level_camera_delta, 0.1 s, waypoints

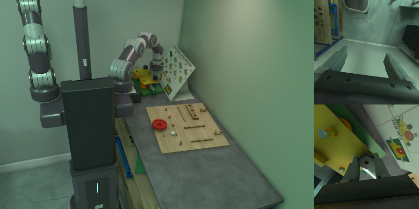R 68 975 1713, 0 100 0, 99 0 -14, 36. L -613 715 1394, 0 100 0, -95 0 -32, 94. Base. Camera 1082, 5 58 81, 100 -8 0

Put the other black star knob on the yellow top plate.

R500500501500500499510 L500500501500500500500 B500500500
